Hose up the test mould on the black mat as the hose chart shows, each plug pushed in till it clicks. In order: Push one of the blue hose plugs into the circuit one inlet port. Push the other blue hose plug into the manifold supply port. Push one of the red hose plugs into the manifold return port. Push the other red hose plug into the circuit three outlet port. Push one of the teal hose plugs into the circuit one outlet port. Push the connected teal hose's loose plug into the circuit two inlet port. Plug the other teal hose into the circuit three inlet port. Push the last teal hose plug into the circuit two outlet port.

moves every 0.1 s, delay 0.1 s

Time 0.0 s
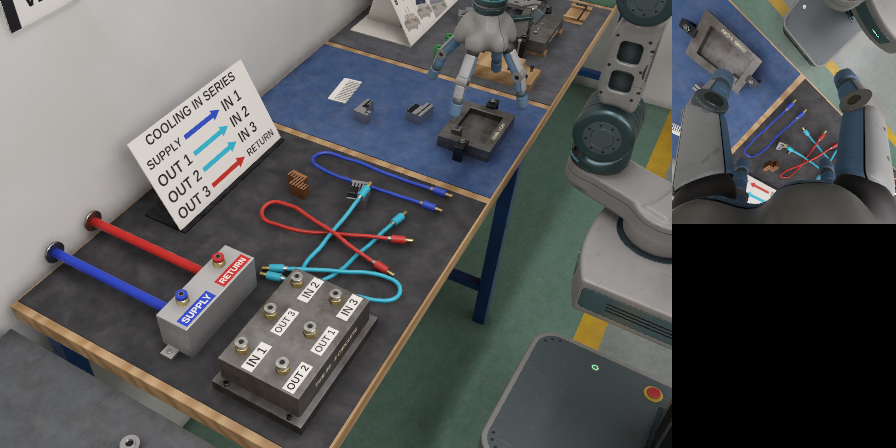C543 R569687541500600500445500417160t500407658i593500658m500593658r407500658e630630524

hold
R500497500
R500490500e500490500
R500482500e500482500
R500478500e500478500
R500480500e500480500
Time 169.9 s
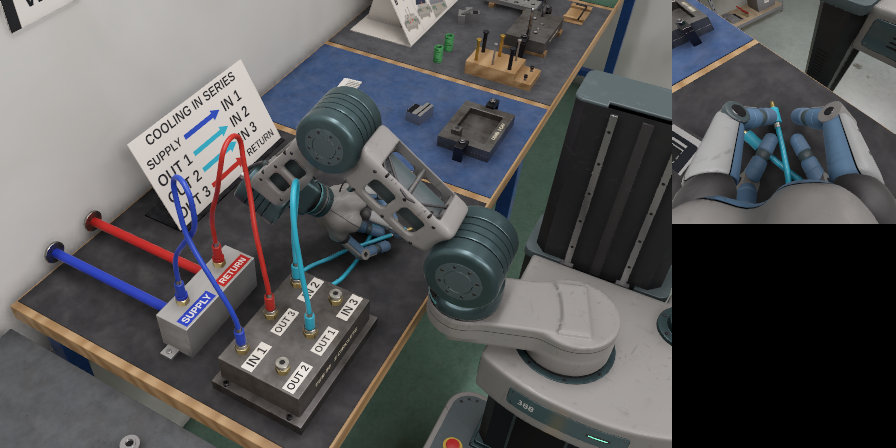C543 R526740497575563518473555421033t500474657i526500658m500526657r474500658e502649453

R504501503
R505501503
R505501503
Rr496500500
hold
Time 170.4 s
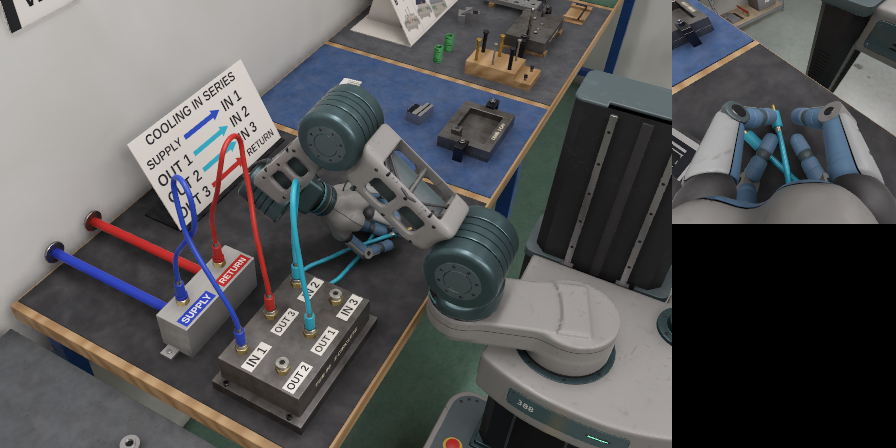C543 R527740498575563518473555421033t500474657i526500658m500526657r474500658e503648454

hold
Rr496500501
Rr496500502
hold
hold
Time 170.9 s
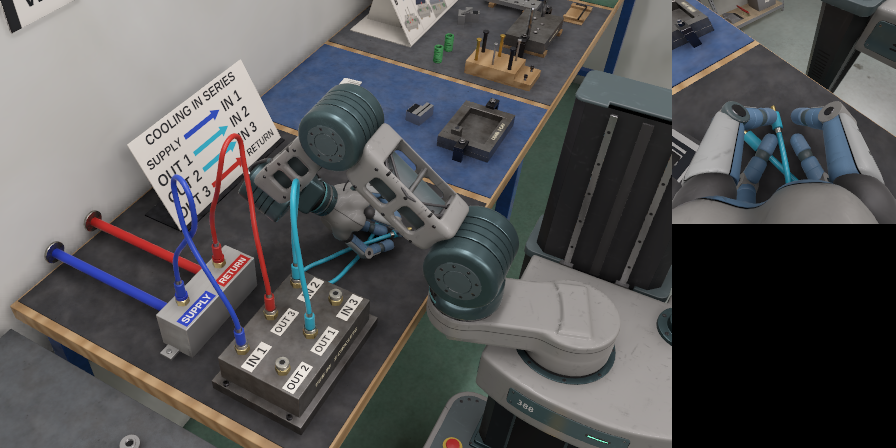C543 R527740498575563518473555421033t500474657i526500658m500526657r474500657e503648454

Rr496500502
hold
R501502501t500512500i488500500m500489500r510500501
R502504501r511500500
R503506501t500505500i494500500m500495500r505500500
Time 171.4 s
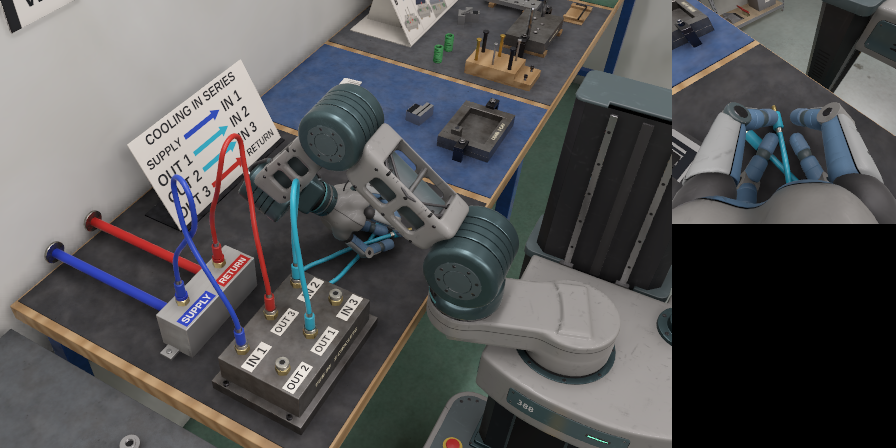C543 R527740498575563518473555421024t500479658i522500658m500522657r478500658e503648454

R503506501t500506500i494500500m500495500r505500500
R502504501t500505500i495500500m500495500r505500500
Ri494500500r504500501
Rt500506500i494500500m500497500r499500500
Rt500506500i494500499m500500499r499500499
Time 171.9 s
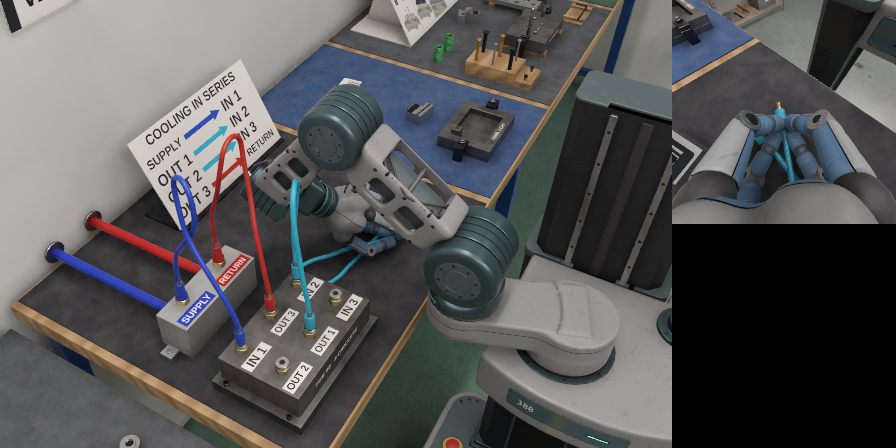C543 R528741498575564518473555421009t500488658i513500658m500517659r485500658e503648455

Rt500506500i493500499
Rt500507499i492500499
Rt500508498i491500498
Ri490500498
Rt500510494i486500492m500491496r508500497
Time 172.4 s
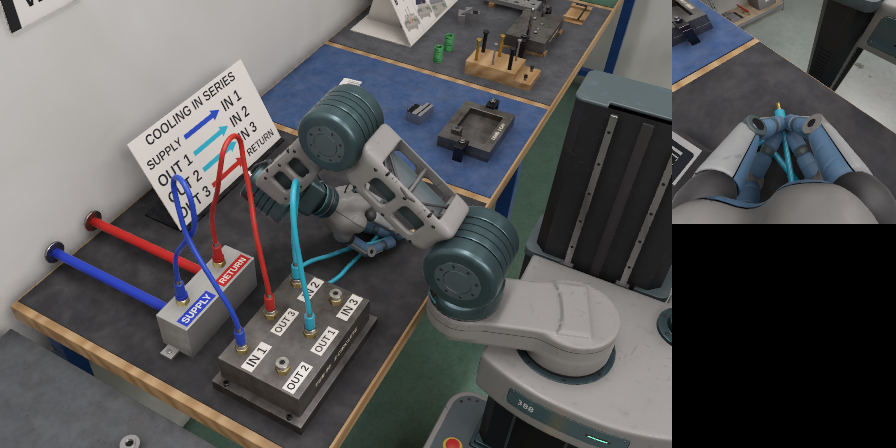C543 R528741498575564518473555421007t500491660i511500661m500517657r484500657e503648455

Rt500511494i485500492m500490496
Rr508500497
hold
hold
R502498500
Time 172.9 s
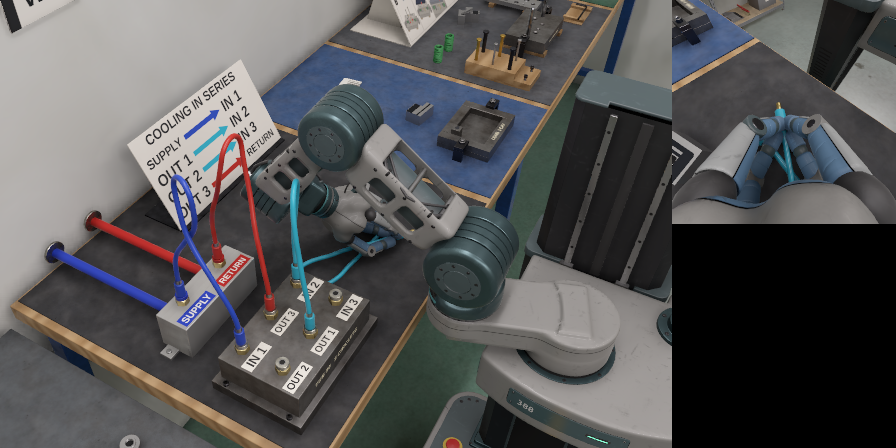C543 R528742498575564518473555421005t500492660i510500660m500516657r485500657e503648455

R503492501
R505484503r508500497
R507477504t500511494i484500491m500490495r509500496
R508476505t500512494i483500491m500488495r510500495
R509479506t500513493i482500490m500487494r512500494
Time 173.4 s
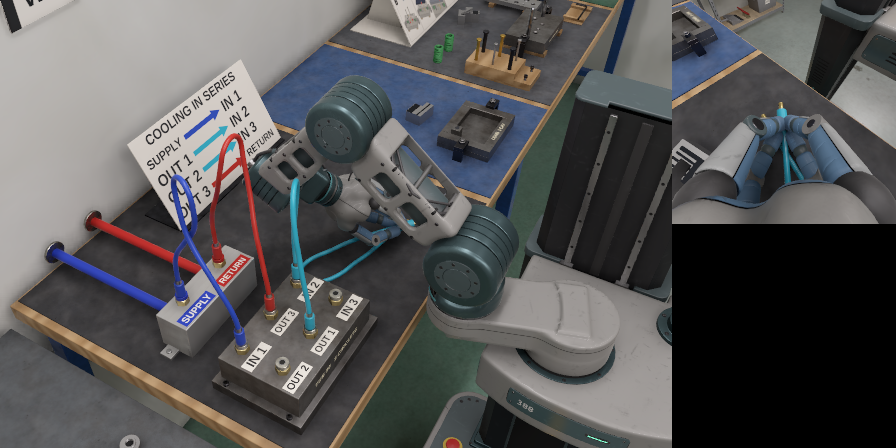C543 R530734499575564518473554421005t500492660i510500660m500516658r485500657e505645454

R506487504t500512494i484500491m500489495r510500495
Rt500510495i486500492m500491496r508500496
Rt500511494i484500491m500490495r509500495
Rt500512494i483500491m500489495r510500495
Rt500513493i482500490m500487494r511500494
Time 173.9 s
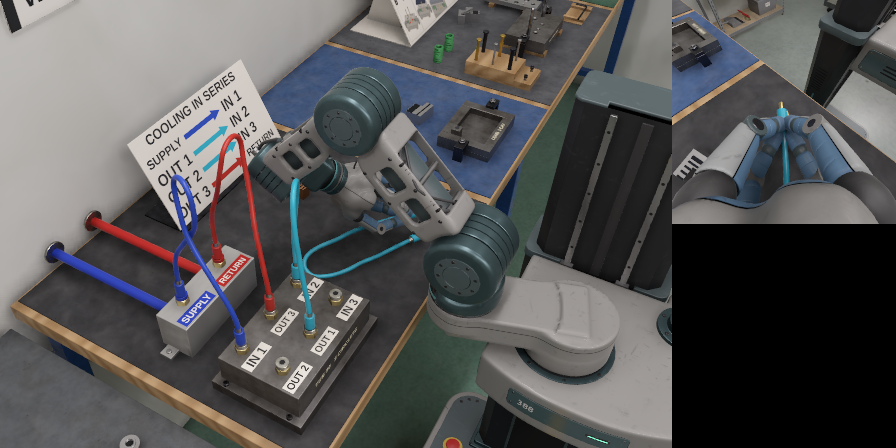C543 R532730501575563518473555421005t500492659i510500660m500516658r485500657e508642454

Rt500514493i480500489m500486493r513500494
Rt500514492i479500488m500485492r514500493
Rt500515491i478500487m500484491r515500492
Rt500516491i477500486m500483491r516500491
Ri476500485m500482490r517500490
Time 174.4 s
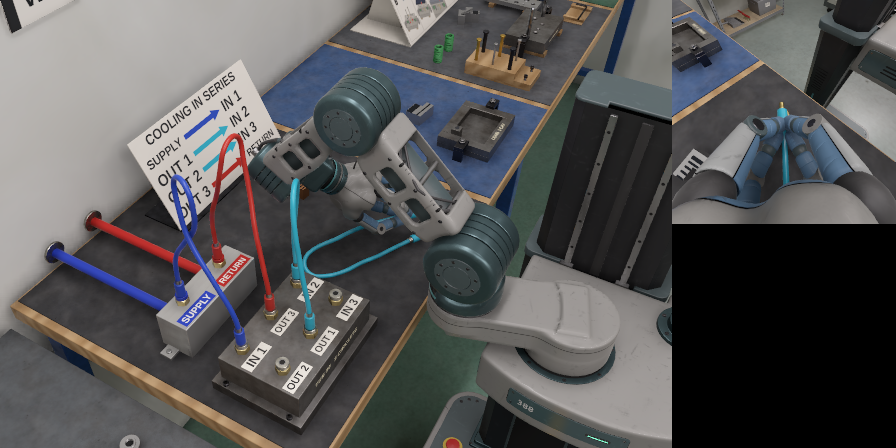C543 R532730501576563518473555421003t500493659i510500660m500515657r486500657e508642454

Rt500517490i475500484m500481489r518500489
Rt500518490i474500484m500480489r519500489
Rt500519489i473500483m500479488r520500488
Rt500519488i472500481m500478487r521500487
Rt500520488i470500481m500477487r522500487
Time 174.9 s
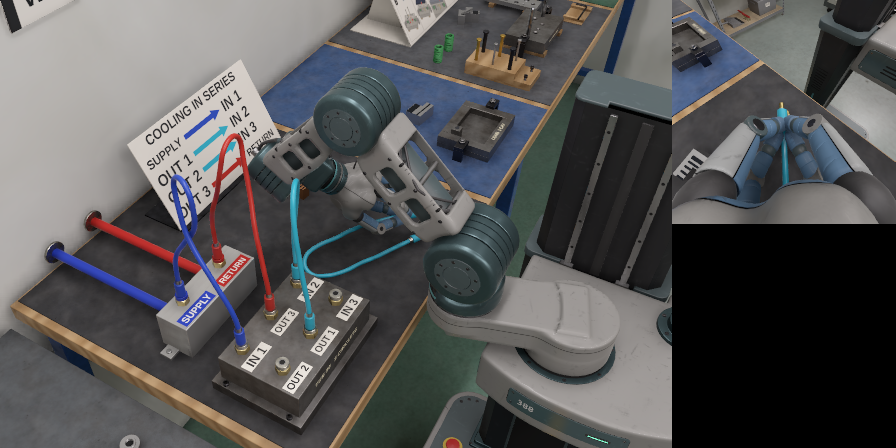C543 R532730501576563518473555421002t500493659i510500660m500514657r486500657e508642454

Rt500521487i469500480m500476486r523500486
R501497500500500503500t500521487i468500479m500476485r524500485
R501494500500499506500t500522486i467500477m500475483r525500484
R502488499499497511500t500523485i466500476m500474482r526500483
R501483497498496515500i465500475m500473482r527500482
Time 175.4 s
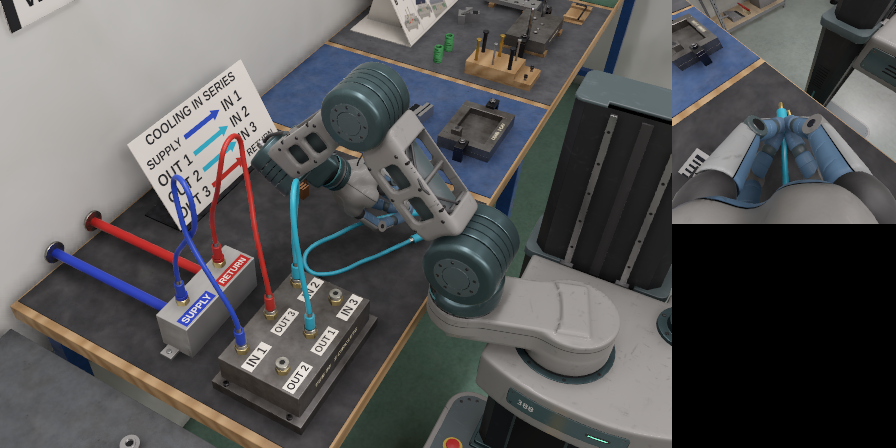C543 R532728501571568518471553420001t500493659i510500660m500514657r487500657e511639453

R501478495499495519500t500524484i464500474m500472481r528500481
R500476494499494522500t500525484i463500473m500471480
R498473492498493524500t500525483i462500472m500470479r530500479
R498472490498492524500t500526482i462500470m500469478
R496472487499490523500i461500470m500468478r531500478e555492452
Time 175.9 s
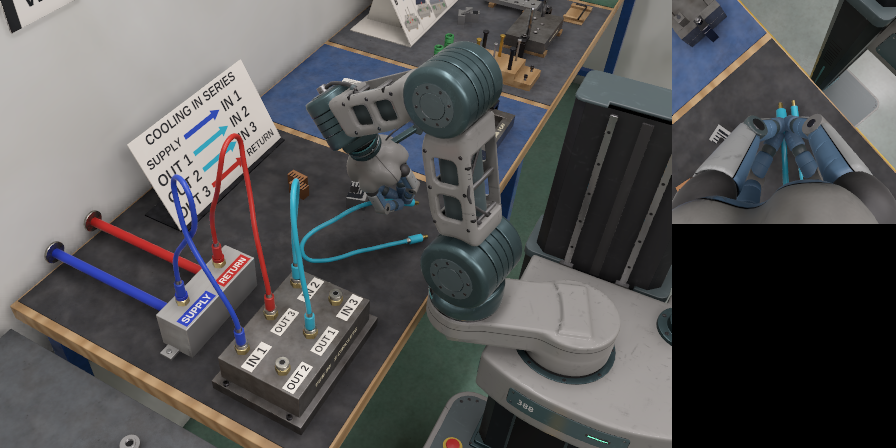C543 R531717498539589523463538415001t500494659i510500660m500514657r487500656e537623439

R493472484499489522500t500527481i460500468m500467476r532500476
R490472481499488520500r533500476
R488474480499487518500t500528480i459500467m500466475r533500475
R487476479499487515500i458500466m500465474r534500474
R485478477498487514500t500527482i460500469m500468477r532500477
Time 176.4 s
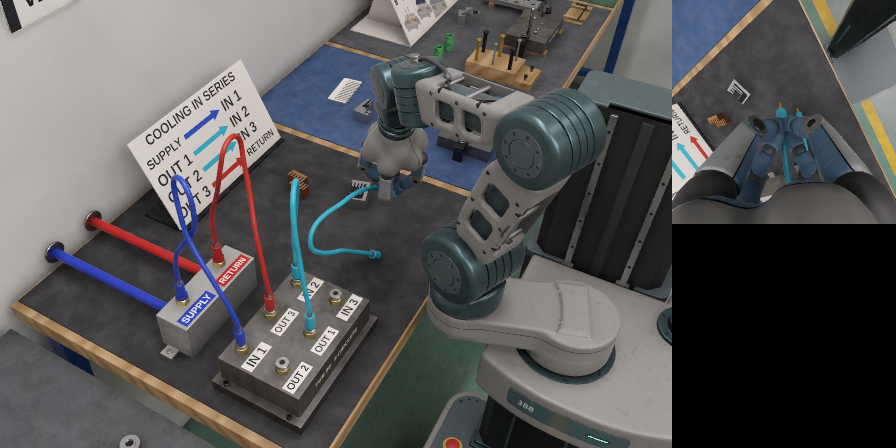C543 R525703488499597526471524407001t500494659i510500660m500513657r487500656e561624414

R484480477497488512500t500523485i465500475m500472482r527500482
R484482478496488511500t500520488i470500480m500478486r522500486
R484484479494489509500t500516491i475500485m500483490r517500490
R485487481493490508500t500512493i481500489m500489494r511500494
R486491482492491506500t500512494i482500490m500490495r510500495
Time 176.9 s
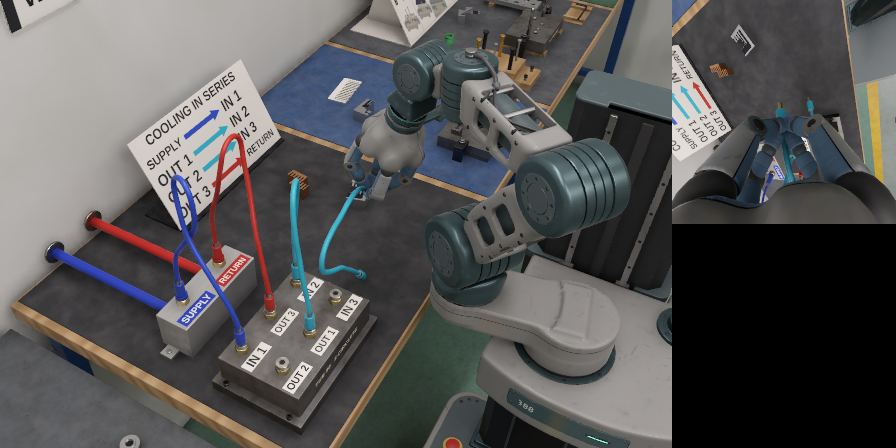C543 R516693476475595518488515402002t500493659i510500660m500514657r487500657e567632402

R488494483490492505500t500513493i481500489m500488493r511500494
R488497484489493504500i479500488m500486493r513500493
R489500485488493503500t500514492i478500487m500485492r514500492
R490503485487493503500t500515491i477500486m500484491r515500491
R491506485487493502500t500516491i475500485m500483490r517500491
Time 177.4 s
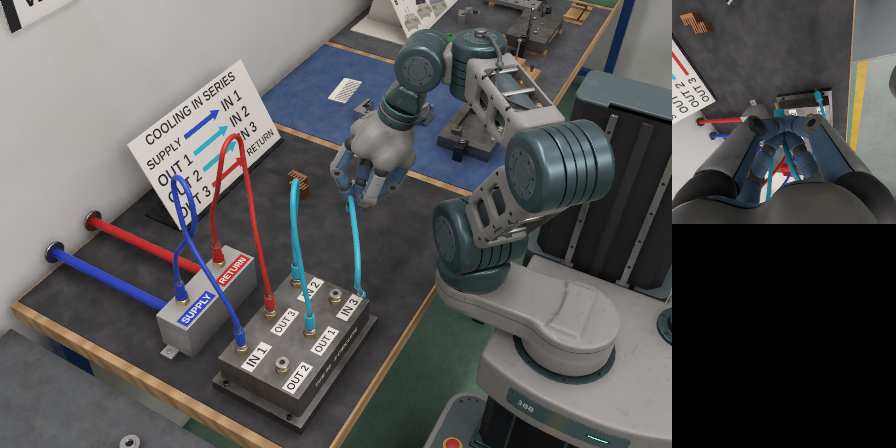C543 R510691466468595498501499400002t500493659i511500660m500515657r486500657e564630409

R491509484487493501500t500517490i474500484m500482489r518500490
R492511483487492501500i473500484m500481489
R492513482488490501500t500518489i472500482m500480488r520500488
R493515482488490501500t500519488i471500481m500479487
R493516481489490501500i470500480m500478486r522500487
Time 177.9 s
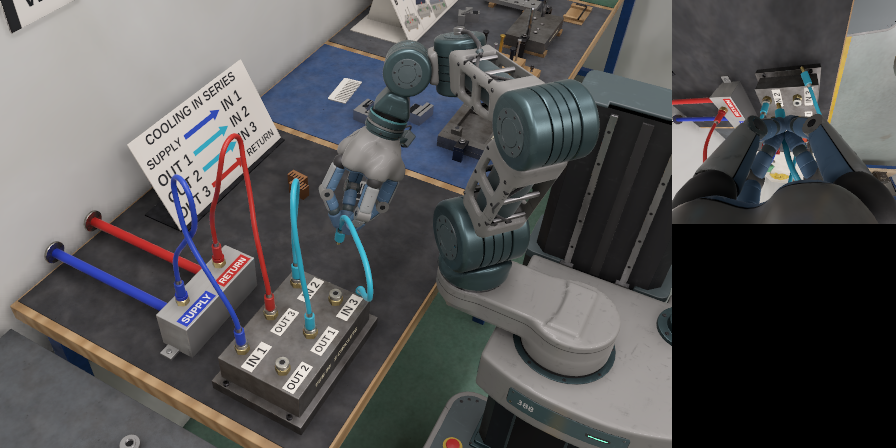C543 R505696457468591473517477404002t500493659i510500660m500514657r486500657e562625422

R493516482490489501500t500520488m500477486
R494514484492490501500t500517490i472500483m500480489r519500489
R495512486493492501500t500514493i478500488m500486493r513500493
R496509490495494501500t500510495i484500491m500491496r508500496
R498506494497496500500t500511494i482500490m500490495r510500495
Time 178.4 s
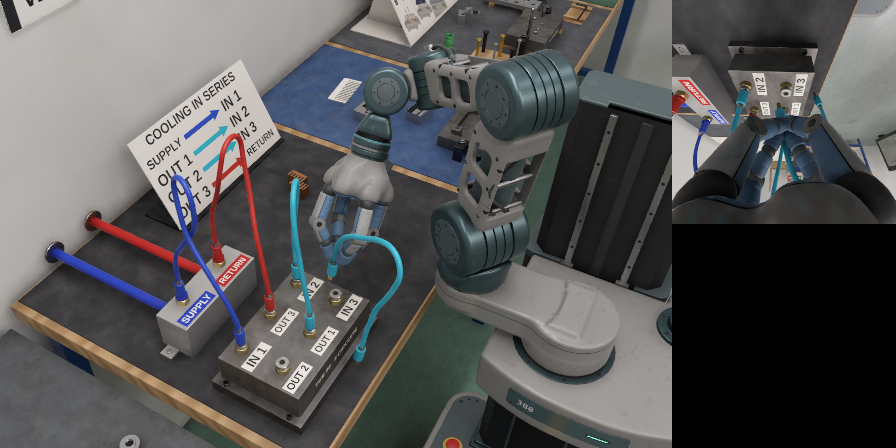C543 R502704447473584454533463413002t500493659i511500660m500515657r486500657e558622433

R499503497498498500500i482500490r510500495
Rt500509495i485500492m500492496r507500497
hold
hold
Rt500510495i484500492m500490495r509500496
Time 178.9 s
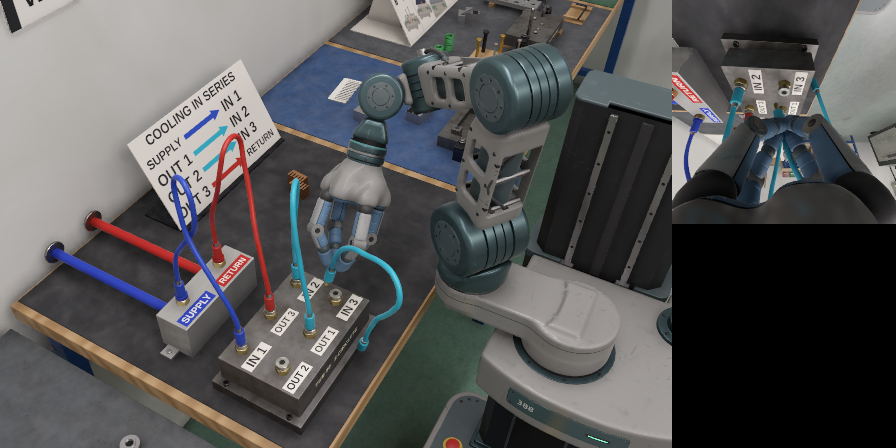C543 R502705446474583451535461415004t500493659i511500660m500516658r485500657e557621436

Rt500511494i482500491m500489494r510500495
Rt500512494i481500490m500488494r511500495
Rt500513493i480500489m500487493r512500494
Ri479500488m500486492r514500493
Rt500514492i478500487m500484491r515500492
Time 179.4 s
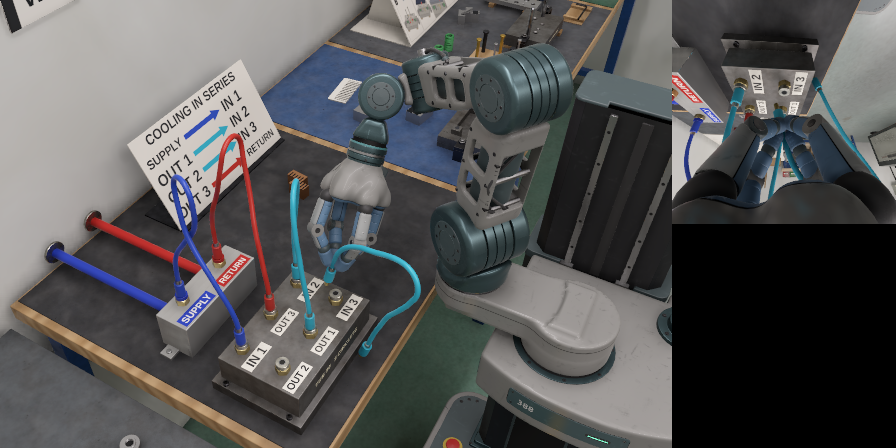C543 R502705446474583451535461415003t500493659i511500661m500515658r486500657e557621436

Rt500515491i476500486m500483491r516500491
Rt500516491i475500485m500482490r517500491
Rt500516490i474500484m500481489r518500490
Rt500513493i480500488m500487493r512500493
Rt500511494i482500490m500489494r510500495
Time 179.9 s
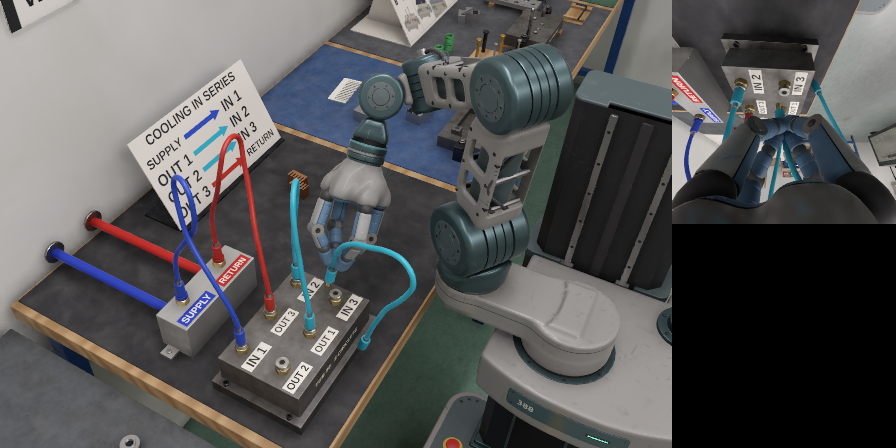C543 R502705446474583451535461415002t500494659i511500660m500515657r486500657e557621436

Rt500509496i485500493m500492497r507500497
Ri485500492m500492496
hold
Rt500510494i483500491m500490494r509500495
Rt500511494i482500490m500488494r511500495
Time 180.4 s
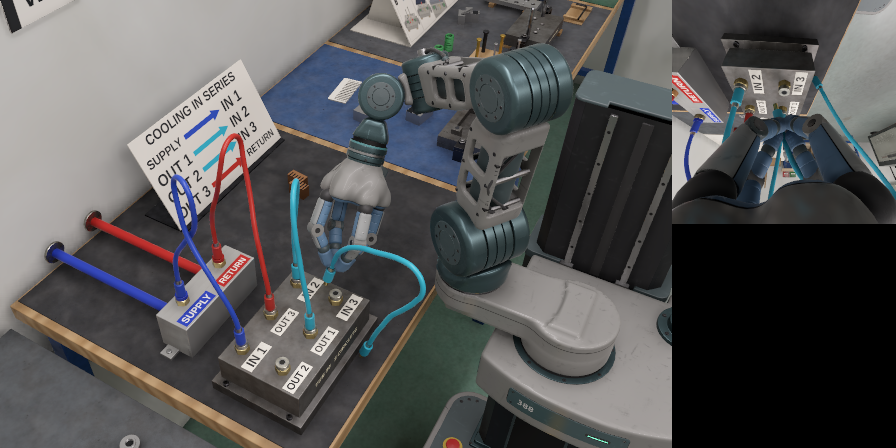C543 R502705446474583451535461415004t500493660i511500661m500516658r485500657e557621436

Rt500510495i484500492m500491496r508500496
Rm500491496
hold
hold
hold
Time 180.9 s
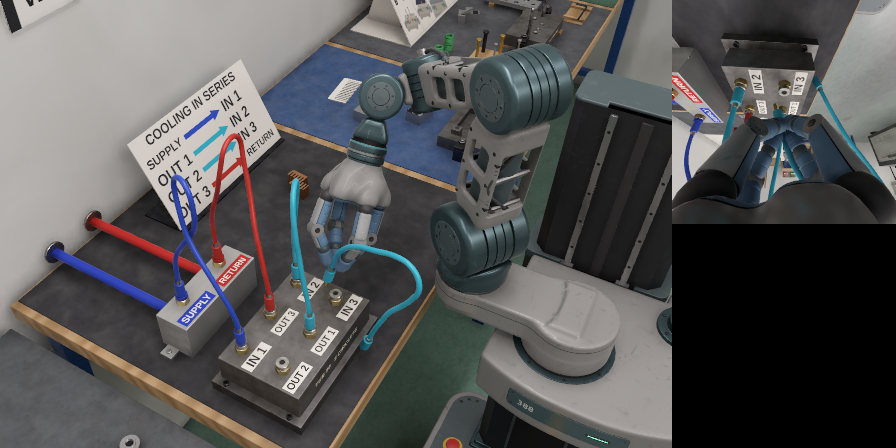C543 R502705446474583451535461415003t500493659i511500661m500516658r485500657e557621436

hold
hold
hold
hold
hold
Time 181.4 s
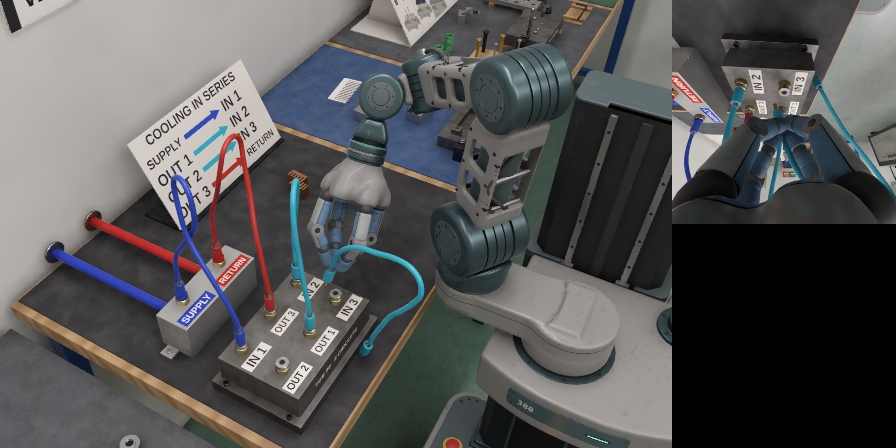C543 R502705446474583451535461415003t500493659i512500661m500516658r485500657e557621436

hold
hold
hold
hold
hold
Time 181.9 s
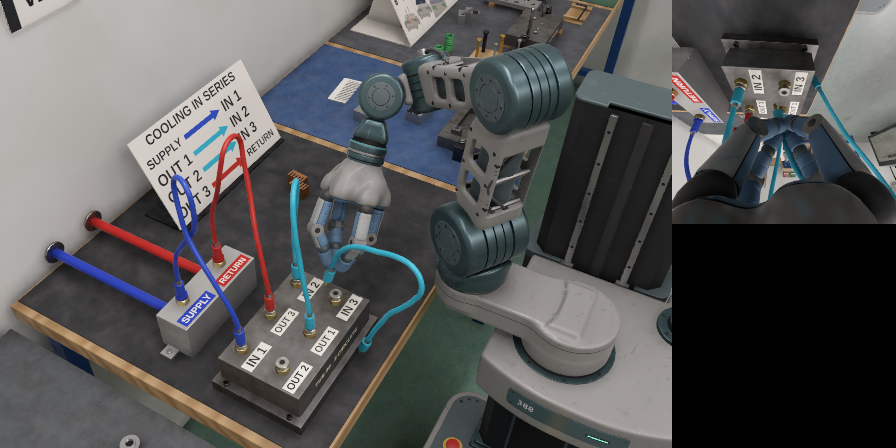C543 R502705446474583451535461415003t500493659i512500661m500516658r485500657e557621436

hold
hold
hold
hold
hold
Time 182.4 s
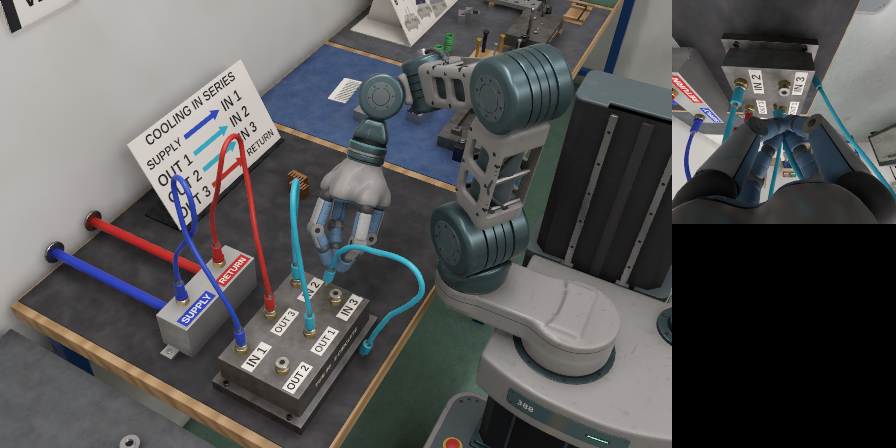C543 R502705446474583451535461415003t500493659i512500661m500516658r485500657e557621436

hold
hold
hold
R500501501499500494500
R501503502497500488500
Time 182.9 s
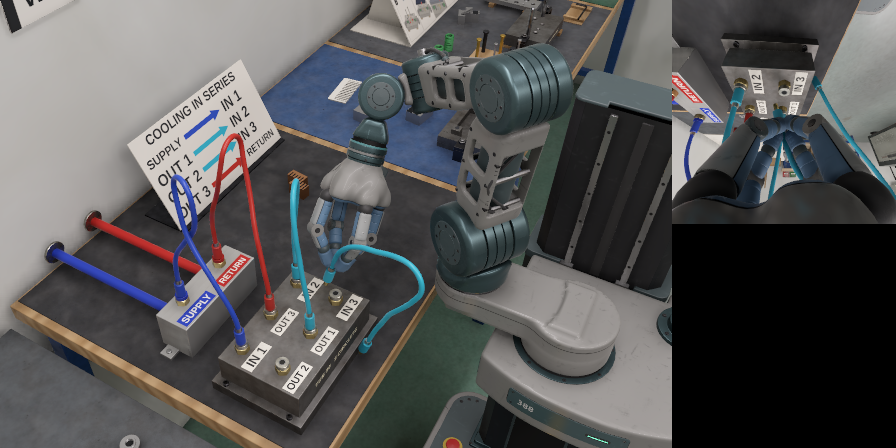C543 R502705446475583451535461415003t500493659i512500661m500516658r485500657e557621436

R501504502496500485500
R501504502497500486500
R501502501498500491500
hold
R500500500
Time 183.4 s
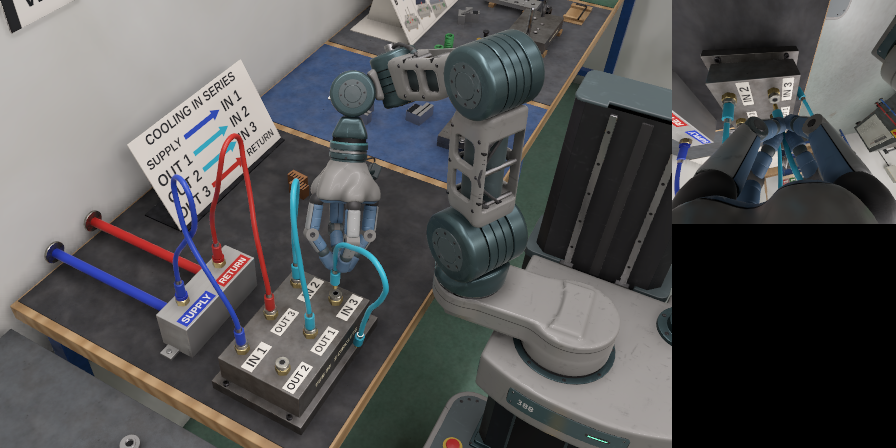C543 R503707447493584447526450417003t500493659i512500661m500516658r485500657e550621444

hold
hold
hold
hold
hold
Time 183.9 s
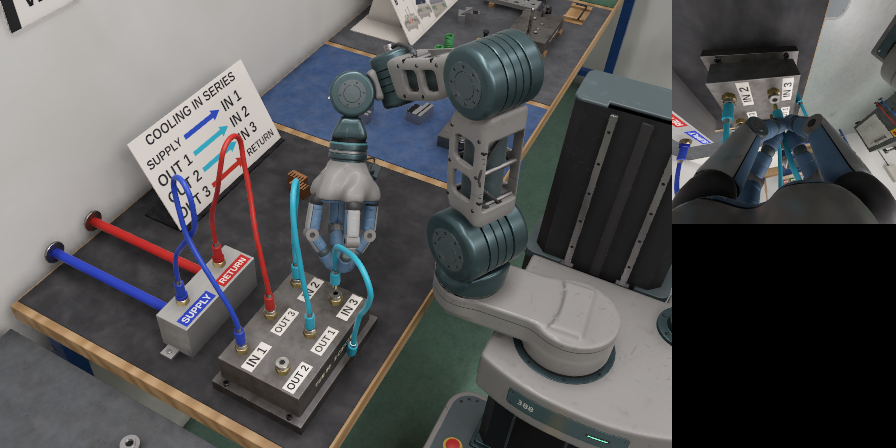C543 R503707447493584447526450417003t500493659i512500661m500516658r485500657e550621444

hold
hold
hold
hold
hold
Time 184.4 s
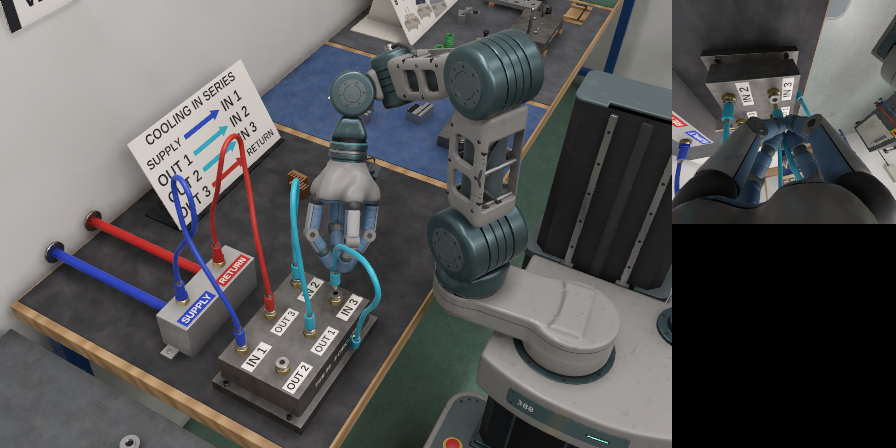C543 R503707447492584447526450417004t500493660i512500661m500516658r485500657e550621444

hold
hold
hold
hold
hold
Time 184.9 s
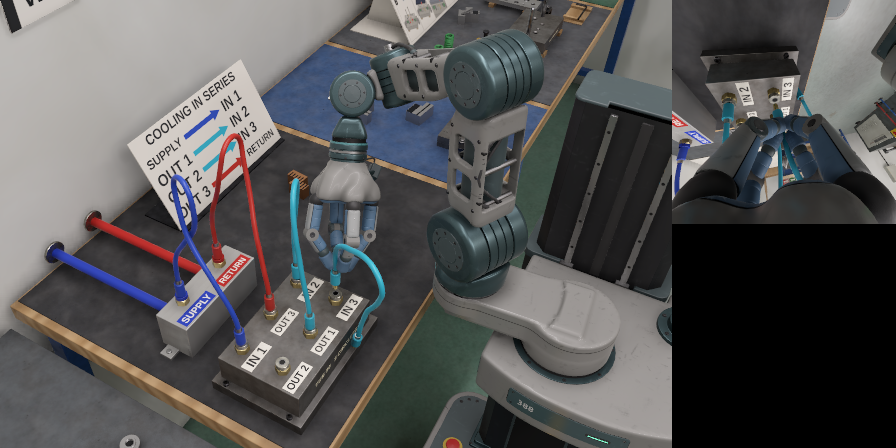C543 R503707447492584447526450417004t500493660i512500661m500516658r485500657e550621444

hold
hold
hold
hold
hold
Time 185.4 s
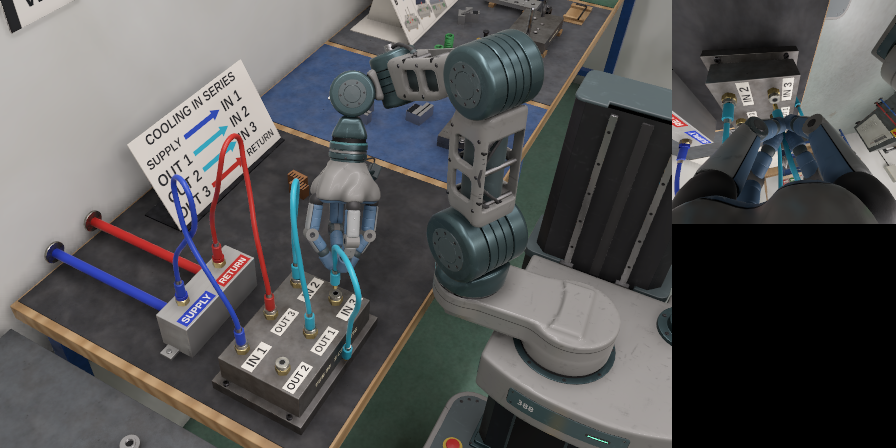C543 R503707447493584447526450417004t500493660i512500661m500516658r485500657e550621444

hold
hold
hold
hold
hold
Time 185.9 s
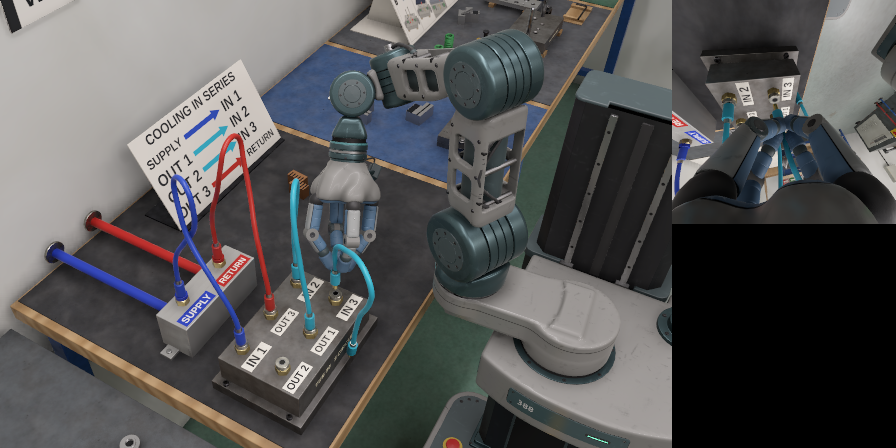C543 R503707447492584447526450417004t500493660i512500661m500516658r485500657e550621444

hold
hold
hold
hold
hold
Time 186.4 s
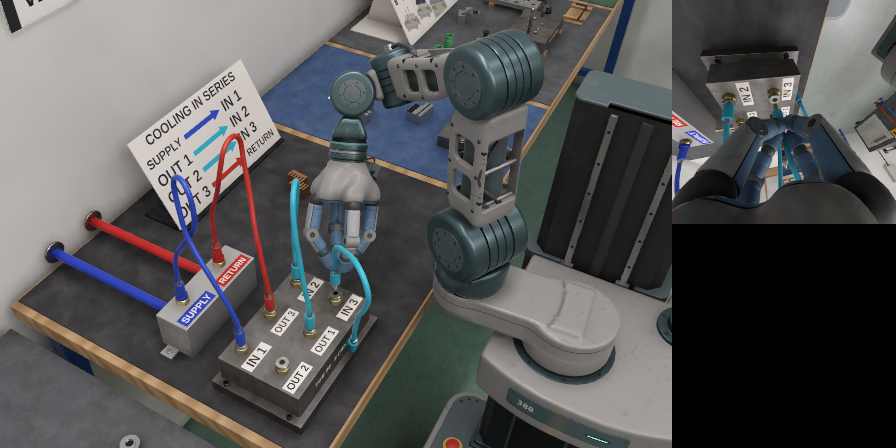C543 R503707447493584447526450417004t500493660i512500661m500516658r485500657e550621444

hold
R502503501
R503506503500500499500
R501506501
R499504498
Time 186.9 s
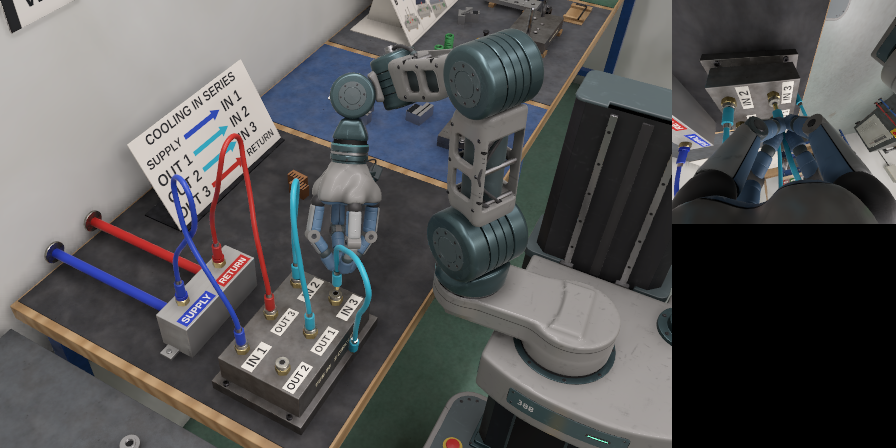C543 R503708448493584447525450417004t500493660i512500661m500516658r485500657e550621445

R499503497
R499502497499500499500
R498502499
R498502500499500499500
R500503500499500499500
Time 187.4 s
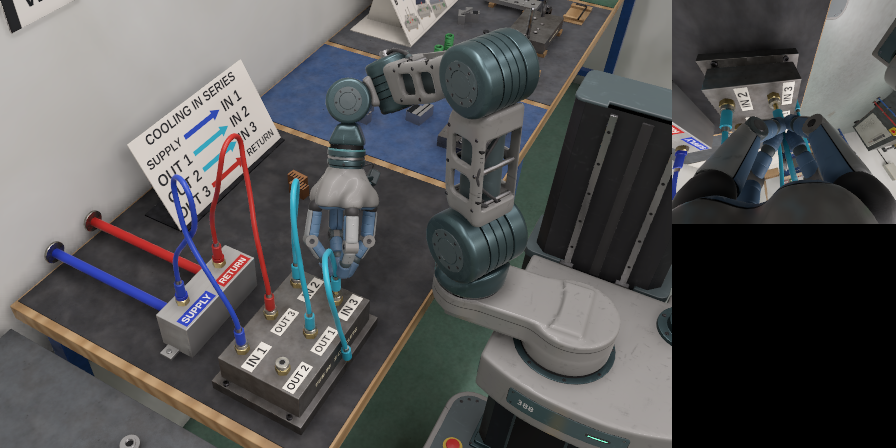C543 R502710447494584446525449418003t500493659i512500661m500516658r485500657e549621445

R500503501i484500492
R500503501
R500503501r509500496
R500503500t500510494i482500490m500489494r510500495
Rt500511494i481500490m500488494r511500495
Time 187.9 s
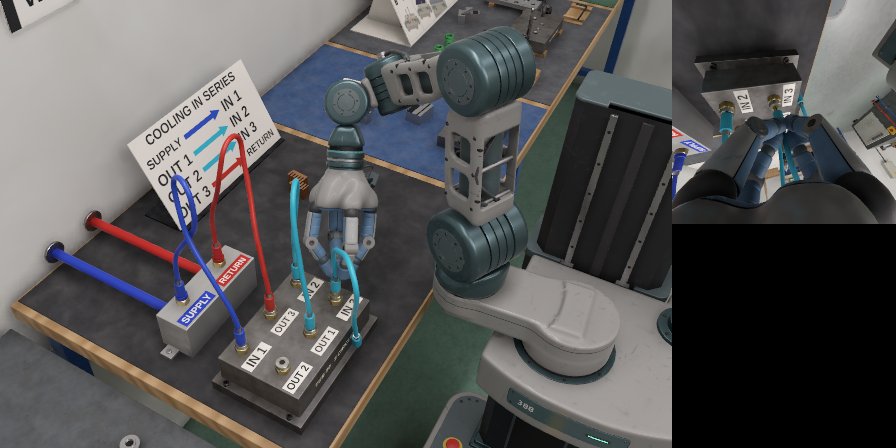C543 R503711447495583445525448418003t500494659i512500661m500516658r485500657e548621447

Rt500512493i480500489m500487493r512500494
Rt500513493i479500488m500486492r513500493
Ri478500488m500484492r514500493
Rt500512493i479500489m500486493r513500494
Rt500509495i484500492m500491496r508500497
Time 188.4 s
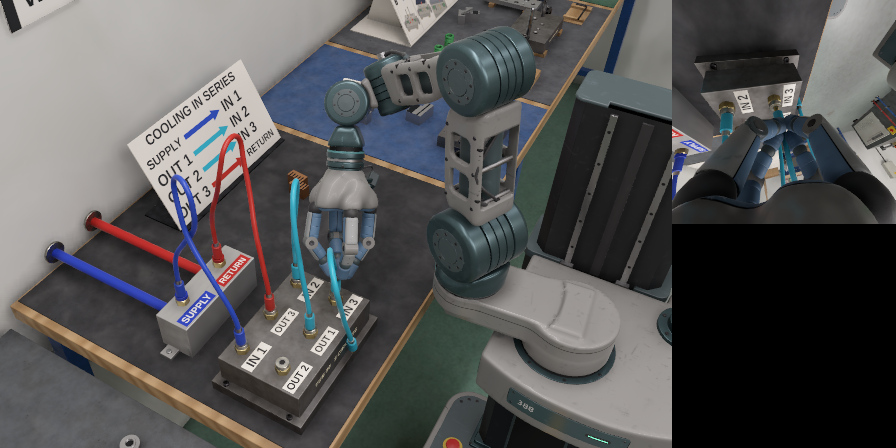C543 R503711447495583445525448418003t500494659i511500661m500515658r486500657e548622447

hold
Rr508500496
Rt500510495i482500491m500489495r510500496
Rt500511494i481500490m500487494r511500495
Rt500512493i480500489m500486493r512500494
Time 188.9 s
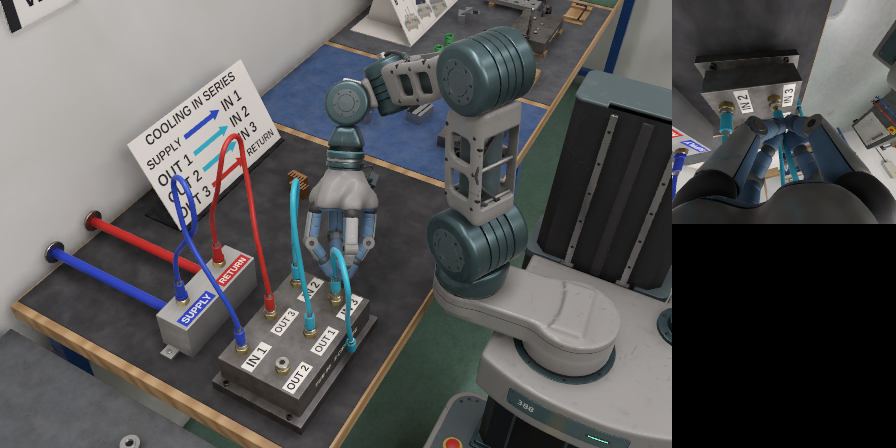C543 R503711447495583445525448418003t500494659i511500661m500516658r485500657e548622447

R500503500t500513493i479500488m500485492r514500493
R500509500t500514492i477500487m500484491r515500492
R500514500t500514492i476500486m500483491r516500492
R500515500t500510495i483500491m500489495r509500496
R500515500t500509496i485500492m500491496r507500497
